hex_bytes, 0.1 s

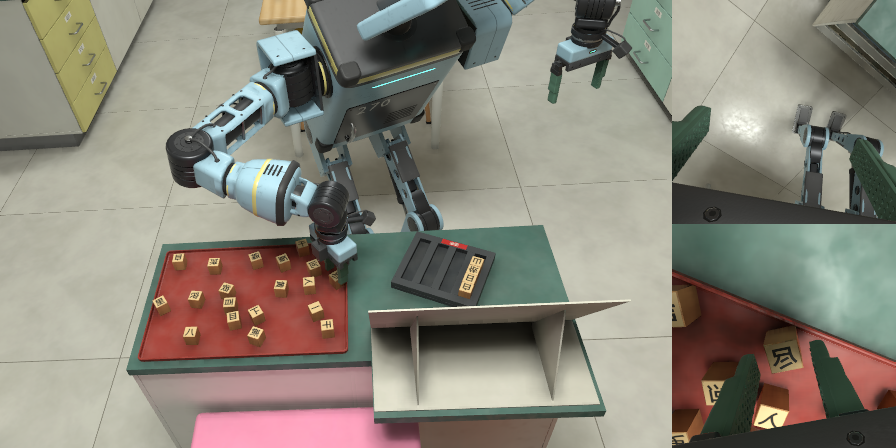R -79 1005 856, -1 100 1, 58 1 -81, 40. L 481 774 1161, 0 100 0, -92 0 -40, 110. Base. Camera 1056, -6 71 71, 100 8 0

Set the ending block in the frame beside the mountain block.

80080082A800800800A1D800800800800800800000800800800
